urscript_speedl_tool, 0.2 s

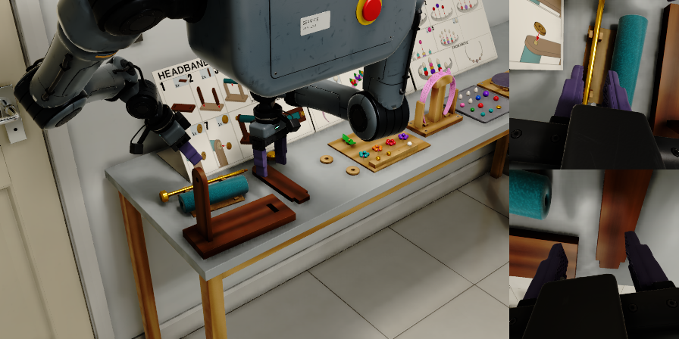R 14 833 1298, 4 99 -10, 62 6 78, 68. L -178 792 1289, 44 86 24, 47 0 -88, 26. Base. Camera 909, -2 55 84, 100 3 0

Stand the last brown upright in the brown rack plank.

speedl(in_tool([0.006, 0.084, 0.005, -0.02, -0.53, 0.69]), a=5) # right
rq_move(70) # right
speedl(in_tool([0.000, 0.000, 0.000, 0.00, 0.00, 0.00]), a=5) # left
rq_move(185) # left
set_base([0.000, 0.000, 0.00])
